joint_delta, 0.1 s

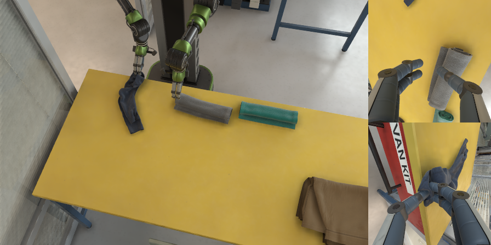R joints -50 -25 88 -10 -56 55, 312 -99 829, 77 0 -63, 63 0 77, 0, tips 0 -8 146, 12 6 147, -12 6 147. L joints -9 -1 95 3 -111 10, 466 161 942, 37 0 -93, -93 0 -37, 26, tips 0 22 146, 12 -20 147, -12 -21 147. Torso joints 829. Base. Camera 1323 444 2328, -45 -14 -88, -24 97 -3

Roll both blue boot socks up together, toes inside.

R594514547593387358501t500519491i500486494m500484493 L500500500500500500499t500500500i500500500m500500500 B500500500
